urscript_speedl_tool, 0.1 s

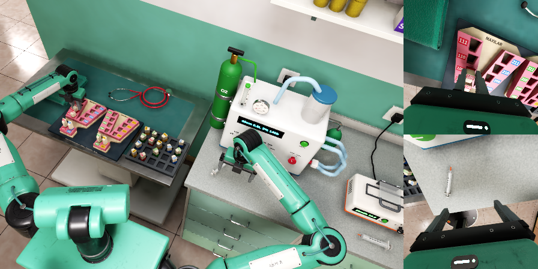R 235 992 542, 0 100 0, 93 0 -37, 110. L -483 1176 962, -1 100 -2, 98 1 -22, 22. Camera 1248, 9 81 58, 99 -11 0

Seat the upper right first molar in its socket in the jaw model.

speedl(in_tool([0.000, 0.000, 0.000, 0.00, 0.00, 0.00]), a=5) # right
rq_move(0) # right
speedl(in_tool([0.001, 0.000, 0.024, 0.00, 0.00, 0.00]), a=5) # left
rq_move(217) # left
